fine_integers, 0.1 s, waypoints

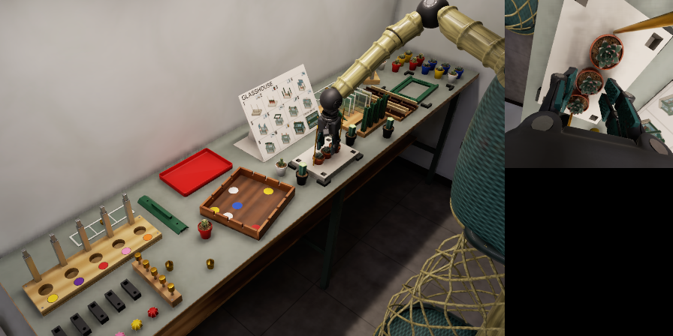R 716 -72 81, 1 -9 -100, 99 16 -1, 50. Base. Camera -73 1218 1134, 54 -57 -62, -73 -69 0
71582,-7247,8089,19962,23373,-995,5008,0,0,0

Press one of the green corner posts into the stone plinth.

71571,-8086,17167,19944,23360,-865,3782,2,0,-1
